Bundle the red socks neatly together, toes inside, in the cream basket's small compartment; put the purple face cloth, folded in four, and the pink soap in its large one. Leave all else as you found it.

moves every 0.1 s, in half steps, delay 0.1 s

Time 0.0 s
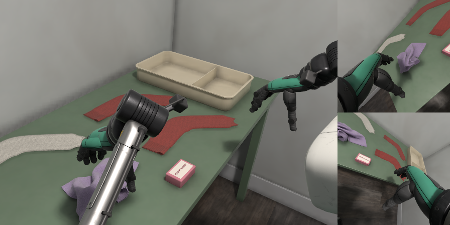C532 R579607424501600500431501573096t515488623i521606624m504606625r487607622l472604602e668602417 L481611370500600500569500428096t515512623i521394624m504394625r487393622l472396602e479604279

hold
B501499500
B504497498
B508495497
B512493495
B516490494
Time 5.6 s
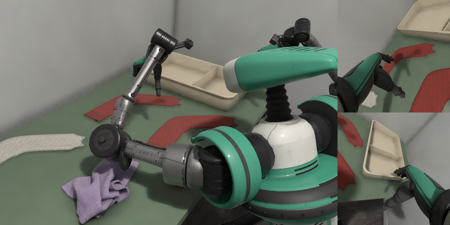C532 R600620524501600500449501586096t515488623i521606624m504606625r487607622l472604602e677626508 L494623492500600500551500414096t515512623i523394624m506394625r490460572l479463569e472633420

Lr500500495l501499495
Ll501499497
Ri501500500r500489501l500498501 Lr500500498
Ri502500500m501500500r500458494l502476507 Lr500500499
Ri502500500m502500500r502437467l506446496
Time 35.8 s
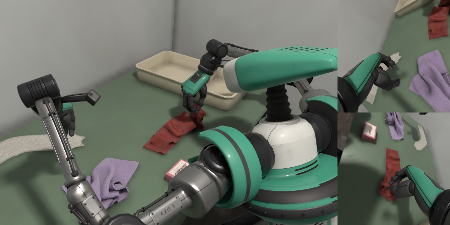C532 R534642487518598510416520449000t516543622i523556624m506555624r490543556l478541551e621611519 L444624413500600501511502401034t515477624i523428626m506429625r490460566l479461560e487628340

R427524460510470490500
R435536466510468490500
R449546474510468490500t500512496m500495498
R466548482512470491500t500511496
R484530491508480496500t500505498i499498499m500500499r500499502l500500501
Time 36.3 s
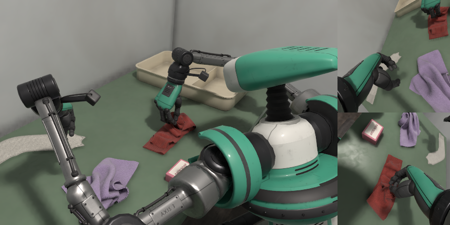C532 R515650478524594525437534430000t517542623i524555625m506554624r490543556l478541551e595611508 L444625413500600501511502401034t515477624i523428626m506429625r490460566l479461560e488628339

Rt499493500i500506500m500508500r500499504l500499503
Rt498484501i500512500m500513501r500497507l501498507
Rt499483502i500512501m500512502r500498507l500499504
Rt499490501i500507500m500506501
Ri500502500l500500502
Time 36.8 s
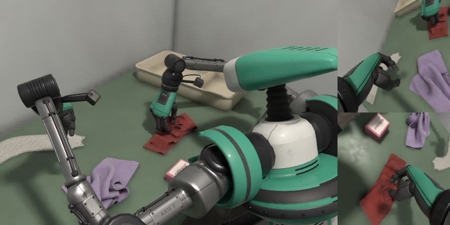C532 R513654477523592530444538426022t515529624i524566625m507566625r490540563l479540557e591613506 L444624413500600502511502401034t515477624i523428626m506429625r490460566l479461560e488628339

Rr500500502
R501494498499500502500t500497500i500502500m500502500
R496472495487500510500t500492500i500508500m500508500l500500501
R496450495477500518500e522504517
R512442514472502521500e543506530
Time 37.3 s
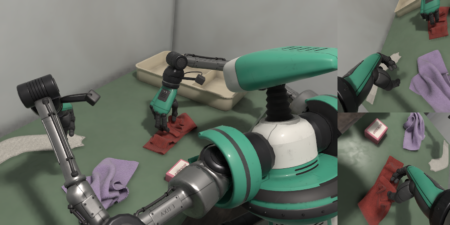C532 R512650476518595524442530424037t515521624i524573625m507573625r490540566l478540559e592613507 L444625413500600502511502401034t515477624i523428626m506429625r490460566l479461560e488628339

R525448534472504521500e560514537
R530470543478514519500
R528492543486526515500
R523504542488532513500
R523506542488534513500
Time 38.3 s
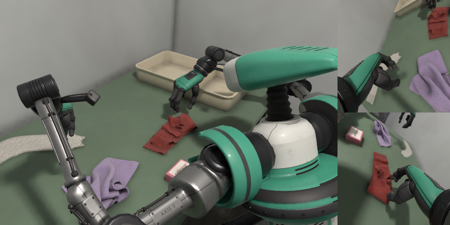C532 R526646495490599495414489450043t515518624i524576625m507576625r490540566l478540559e627624521 L444625413500600502511502401034t515477624i523428626m506429625r490460566l479461560e488628339

hold
hold
hold
hold
R502500501
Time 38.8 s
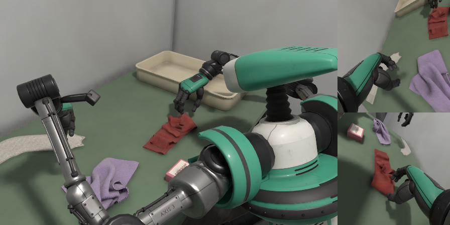C532 R529649497489599493413487452043t515518624i524576625m507576625r490540566l478540559e634627522 L444624413500600502511502401034t515477624i523428626m506429625r490460566l479461560e487628340

hold
R502500501
hold
R500500500
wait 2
R500514497
R498530496
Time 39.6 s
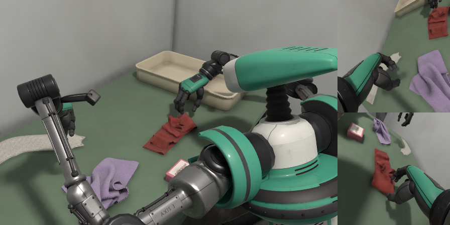C532 R529649497489599493413487452043t515518624i524576625m507576625r490540566l478540559e634627522 L444624413500600502511502401034t515477624i523428626m506429625r490460566l479461560e487628340

R495536496499498502500
R495532496
R498518496
hold
R500500500
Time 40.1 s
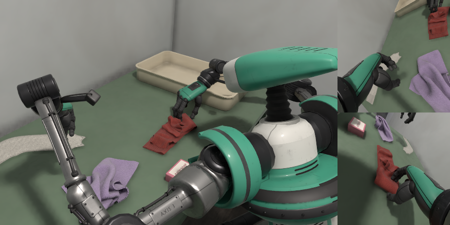C532 R528657496488599493414486451043t515518624i524576625m507576625r490540566l478540559e635631521 L444624413500600502511502401034t515477624i523428626m506429625r490460566l479461560e487628340

hold
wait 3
R500498497
hold
hold
R500498500
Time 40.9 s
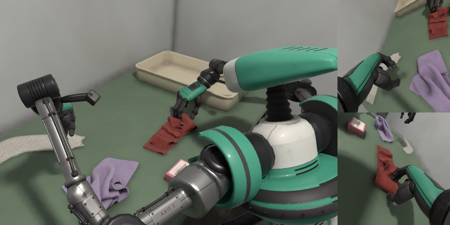C532 R528657496488599493414486451043t515518624i524576625m507576625r490540566l478540559e635631521 L444624413500600502511502401034t515477624i523428626m506429625r490460566l479461560e487628340

hold
R500500500
R500504500
R500506500
R500506500
R498506499
R500506497
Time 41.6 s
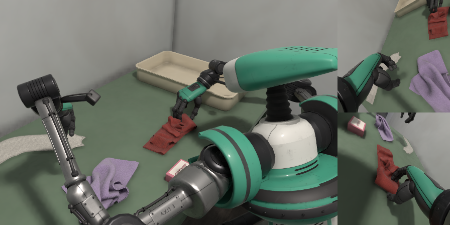C532 R528658496488599493414486451043t515518624i524576625m507576625r490540566l478540559e635632521 L444624413500600502511502401034t515477624i523428626m506429625r490460566l479461560e487628340

R498506499t500501500
R497506498t501506500i500498500m500498500r500500499l501500500
R495506496t501511499i500496500m500495499r500500497l501500498
R494506495500500500500t501517497i499493499m499493498
R495504496t501516497i499492499m499492499r500500497l501500497
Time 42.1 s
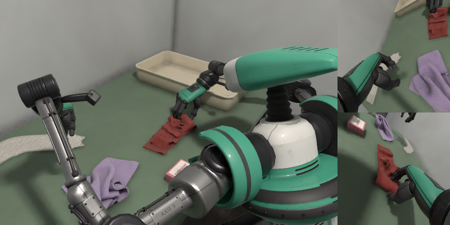C532 R528658496488599493414486451036t515522624i524574625m507573625r490540565l479540559e634632521 L444624413500600502511502401034t515477624i523428626m506429625r490460566l479461560e488628340

R495502496t501511497i499493499m500493499r500500497
R497502498t501507498i500494499m500494499r500500497l500500498
R497504498t500505499i500494499m500495499r500500497l500500498
R497506498r500500497l500500498
R495504496t500504500i500495500m500496500r500500497l500501498
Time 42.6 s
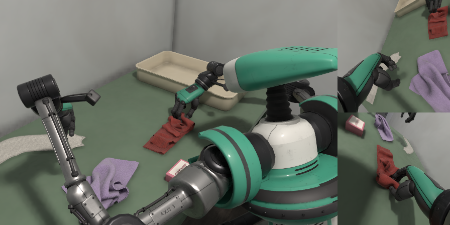C532 R526659495488599493414486451011t516539620i523565624m506564623r491540560l479540555e633632521 L444624413500600502511502401034t515477624i523428626m506429625r490460566l479461560e487628340

R496504499t501505499i500495500m500496500r499501498l500501498
R496506499t501506499i500495500m500496500l500501498
R495506496t501507498i499495499m500495499r500501499
R495506496t501508498i499495499m500495499r500501499l500501499
R495506496i499495499m500495499
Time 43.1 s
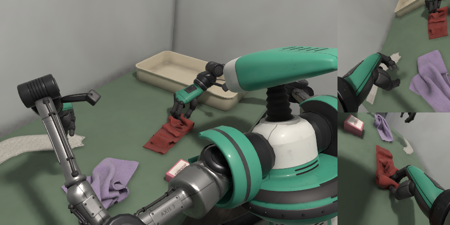C532 R525659494487599493414485451006t516539622i523560624m506560623r490540557l479541552e631632521 L444624413500600502511502401034t515477624i523428626m506429625r490460566l479461560e487628340

R495506496t501509497r500501499
R495506496t501510497i500495499r500502499
R494506498m500495499
Rm500495498
R498506499t501511496i499494498m499494498
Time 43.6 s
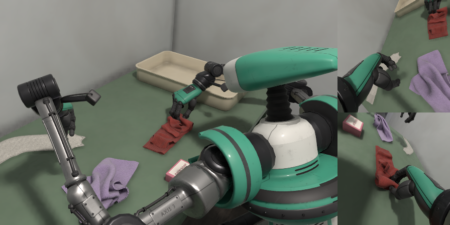C532 R523658493487599493414486451005t516539622i523559624m506559624r490543556l478542551e630632521 L444624413500600502511502401034t515477624i523428626m506429625r490460566l479461560e487628340

hold
hold
R493474490506492492500
R485448476510482483500
R474440461513478480500
R470444450514478481500
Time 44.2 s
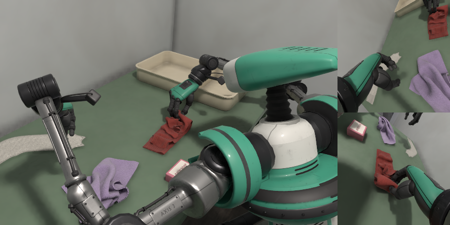C532 R521652490496600497418495444005t516539623i523559624m505558624r490543556l478542551e623628521 L444624413500600502511502401034t515477624i523428626m506429625r490460566l479461560e487628340

R468454443515478484500
R464466438515480484500e413448462
R459478434514480485500e418454456
R457488430515480486500
R458500429515480486500e423466442
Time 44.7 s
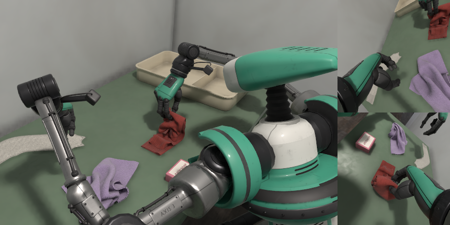C532 R512642475511599511431515429005t516539623i523559624m505558624r490543556l478542551e600614512 L444624413500600502511502401034t515477624i523428626m506429625r490460566l479461560e487628340

R462510431515478486500e432458437
R464522438517478488500e440456433
R468532446518478489500e442470431
R477542458518478489500e452492441
R486544469517478490500
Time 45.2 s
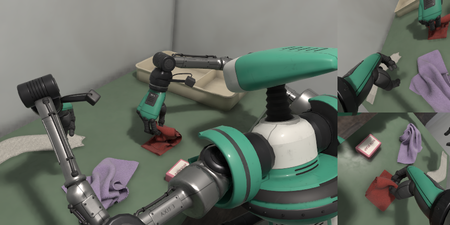C532 R502647459519594530450535421005t516539623i523559624m505558624r490543556l478542551e582605494 L444624413500600502511502401034t515477624i523428626m506429625r490460566l479461560e487628340

R494530485512486494500t500506498i500498499m501499499r500499502l500499501
Rt499495501i500505501m501506501r500499503l501498505
Rt498487502i500509501m501510501r500498508
Rt498486502i500509501m500510501r500499505l500499506
Ri500505500m500506500l500499504
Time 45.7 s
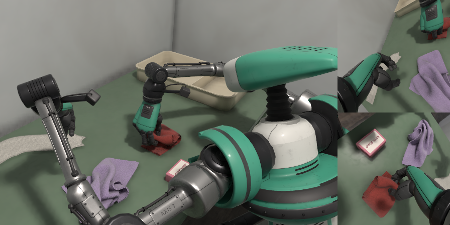C532 R501652456520590538458543420016t516533624i523564625m507564625r490541560l479540555e576606488 L444624413500600502511502401034t515477624i523428626m506429625r490460566l479461560e488628339

Rt500496500m500502500r500500502
R500500500t500499500
R498500496497500500500t500499499i500501500m500501500r500500502l500500501
R490496480487500508500t500493500i500507500m500507500r500500502
R482492464475502514500t500488500i500512500m500512500e503506510
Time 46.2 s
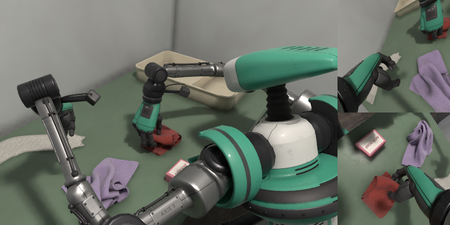C532 R501652456520591537458542420030t515524624i523569625m507570625r491541565l479539559e576606488 L444624413500600502511502401034t515477624i523428626m506429625r490460566l479461560e488628339

R482486467474506515500t501484500i500516500m500516500e512496514
R488482479476512515500t500483500i500517500m500516500e518500523
R496476495479520514500t500482500i500517500m500517500e528496533
R505472506484528511500t500483499i500516500m500517500
R509468514489532512500t500487498m500514500
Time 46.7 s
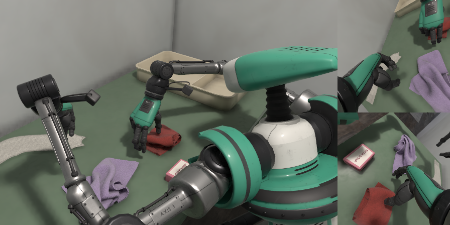C532 R497648449509599514444517419083t515498625i523596626m507596625r491541566l478539560e580606493 L444624413500600502511502401034t515477624i523428626m506429625r490460566l479461560e487628340

R509470514489532512500i500506499
R509472514488532509500i500503499
R510474517488532509500
R513476520491532508500
R516482522495534506500
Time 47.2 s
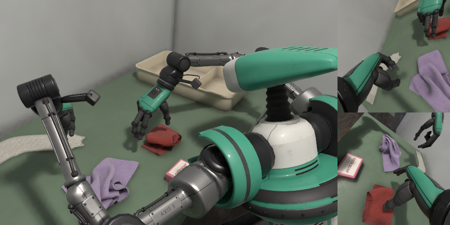C532 R499641453502600502421503439096t515488623i523604625m507607625r491541566l478539560e591602502 L444625413500600502511502401034t515477624i523428626m506429625r490460566l479461560e488628340

R519488524498534503500
R521492528500534500500
R523496530500536500500
R523498530500536500500
R524498531500536500500
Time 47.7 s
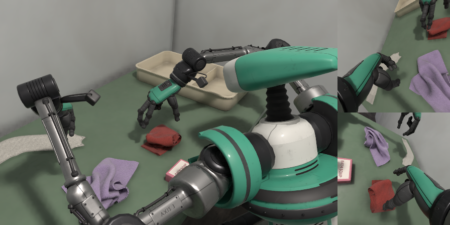C532 R505638460500600500405500468096t515488623i523604625m507607625r491541566l478539560e602595506 L444625413500600502511502401034t515477624i523428626m506429625r490460566l479461560e488628340

R523496530501532498500
R514498518501520498500
hold
hold
hold
hold
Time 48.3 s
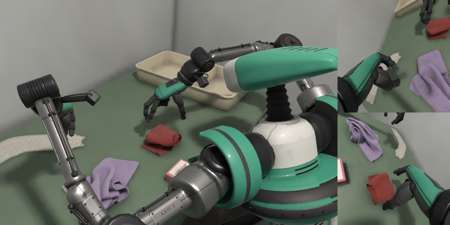C532 R508638465500600500401500486096t515488623i523604625m507607625r491541566l478539560e608591507 L444625413500600502511502401034t515477624i523428626m506429625r490460566l479461560e488628340

hold
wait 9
R501506498500516500500
R501512496499530502500
R501514496500536503500
R501514496502536501500
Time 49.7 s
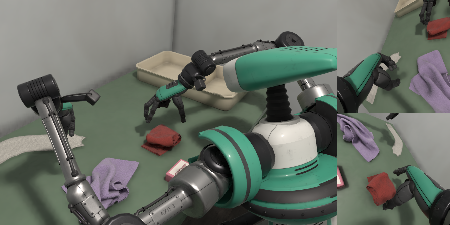C532 R508640464500600500400500500096t515488623i523604625m507607625r491541566l478539560e608588505 L444624413500600502511502401034t515477624i523428626m506429625r490460566l479461560e487628340

R501516496502536501500e488490486
R501516496502534501500e482504494
R500518497499534502500e478510496
R501520496499534502500
R502534497500526500500
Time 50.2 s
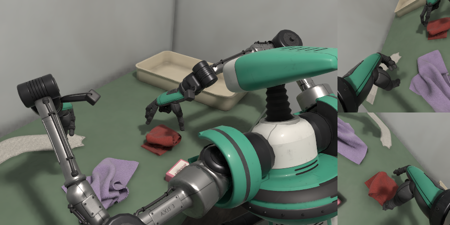C532 R508644464499600500405499530096t515488623i523604625m507607625r491541566l478539560e605586502 L444624413500600502511502401034t515477624i523428626m506429625r490460566l479461560e487628340

R501548498503518500500
R500560500500512500500
R500560500500510500500
R500538500
hold
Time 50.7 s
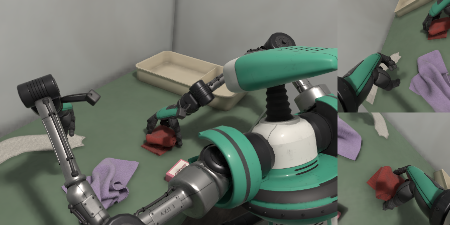C532 R508658463499600501411499546096t515488623i523604625m507607625r491541566l478539560e599588500 L444625413500600502511502401034t515477624i523428626m506429625r490460566l479461560e487628340

hold
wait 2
R500500500
R500502500
hold
R501504498
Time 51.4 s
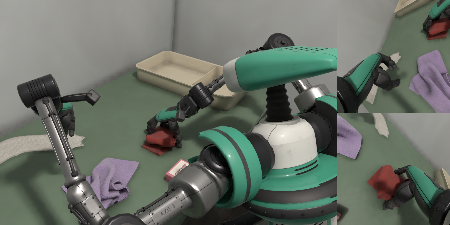C532 R508659463499600501411498546096t515488623i523604625m507607625r491541566l478539560e599589500 L444624413500600502511502401034t515477624i523428626m506429625r490460566l479461560e487628340

R501504498t500510502i500496501m500496500
Rt500515502i500490501m500490500
Rt500516501i500490500m500488500
Rt500513500i500493499m500488500
R499504502t501505500i500492499m500488500
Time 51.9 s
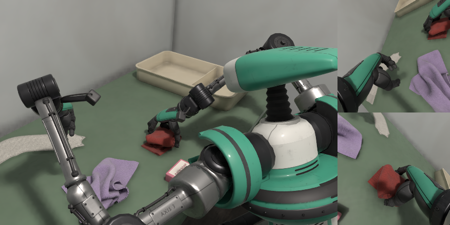C532 R509659463499600501411498546079t514501624i523593626m507596625r491541566l478539560e598589500 L444624413500600502511502401034t515477624i523428626m506429625r490460566l479461560e487628340

Rt501506500i500496500m500495500
Ri500496500m500495500
Rt501509500i500499500m500498500
Rt501515500i500496500m500495500r500500497l501500498
Rt501522499i500493500m500492499
Rt501521499i500492500m500491499r499500497l501500497
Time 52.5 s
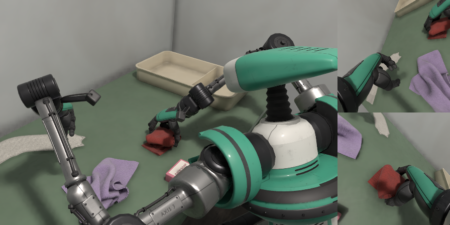C532 R508659463499600501411499546066t515506624i523586625m507588625r491541565l479539559e598589500 L444624413500600502511502401034t515477624i523428626m506429625r490460566l479461560e487628340

R500502503t501519498i500491499m500492499r499500497l501500497
Rt501515498i500491499m500492500r500500497
R500502500t501511498i500491499m500492499r500500497l500500498
Rt500509498i499491499m499492499r500501497l500500498
Rt500508498i499492499m499493499l500500498
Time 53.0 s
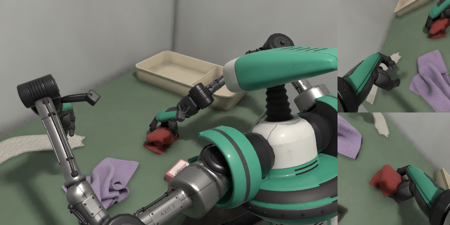C532 R508659463499600501411498546029t516530622i523574625m507574624r490540560l479539555e599589500 L444625413500600502511502401034t515477624i523428626m506429625r490460566l479461560e487628340

Rt500507499i500493500m500494500r500501497l500501498
Ri500495500
R500498500t500503500m500497500r500501498l500501499
R504480505t499500501m500498500l500501499
R509448512t499499501i500498500r499501499
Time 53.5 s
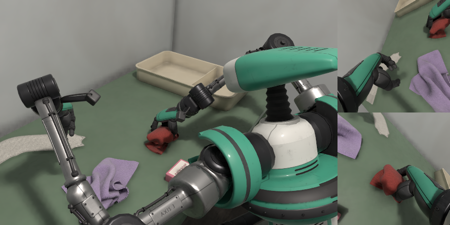C532 R508659463499600501411498546017t517536622i523567625m506567624r490542557l478540552e599589500 L444624413500600502511502401034t515477624i523428626m506429625r490460566l479461560e487628340

R515432524t499498501i500499500m500500501r500501500
R522434537500502500500t499498501r500500502l501500501e546480512
R530444553500504500500r500499503l501500502e554488518
R540454567500504500500t499499500r500499503l501499503e563494522
R544464578500504500500r500499503l500499503
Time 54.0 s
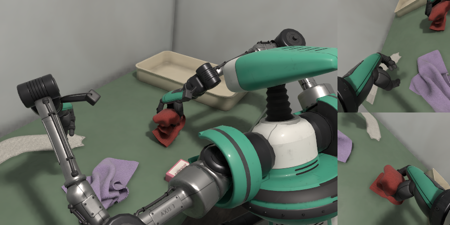C532 R512645470498600501412498547020t516532624i523566625m506567625r490542558l479541552e609585503 L444624413500600502511502401034t515477624i523428626m506429625r490460566l479461560e488628340

R544462581500506500500t500499500i501500500r500499503l500499503
R544464578500506497500r500499503
R544464578500504497500l500500502e564508515
R546464579500504500500e564508511
R546462579500506500500r500500501e558510509
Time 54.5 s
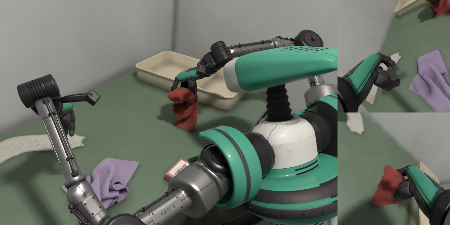C532 R525634493499600501414499551022t515530624i524566625m506567625r490541563l478539557e628587510 L444625413500600502511502401034t515477624i523428626m506429625r490460566l479461560e488628340

R534472558r500500501
R514488525r500500501l501500501
hold
Rt500499500
hold
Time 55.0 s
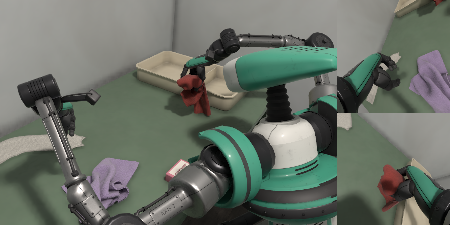C532 R532629505499600500416499554022t515530624i524566625m506567625r490540564l479540558e636589511 L444624413500600502511502401034t515477624i523428626m506429625r490460566l479461560e488628340

hold
hold
Rr500500501
hold
hold
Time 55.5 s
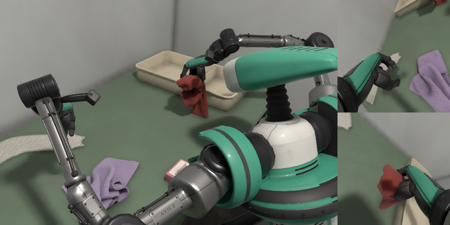C532 R532629505499600501416499554023t515529624i524566625m506567625r490540564l479540558e636589511 L444624413500600502511502401034t515477624i523428626m506429625r490460566l479461560e488628340

hold
hold
hold
hold
hold
